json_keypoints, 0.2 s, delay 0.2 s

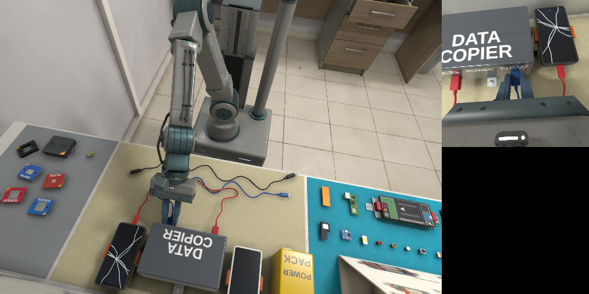R 577 -44 55, 63 3 -78, 4 -100 0, 17. Base. Camera 753 95 700, -56 -7 -82, -21 98 6
{"arm": {"points": [501.1, -46.8, 148.2, 576.1, -25.4, 55.2, 577.5, -62.0, 55.2]}, "base": [0.0, 0.0, 0.000]}

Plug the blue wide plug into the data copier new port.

{"arm": {"points": [501.0, -46.9, 148.1, 575.8, -17.9, 55.2, 577.9, -69.4, 55.1]}, "base": [-0.1, 0.0, 0.000]}
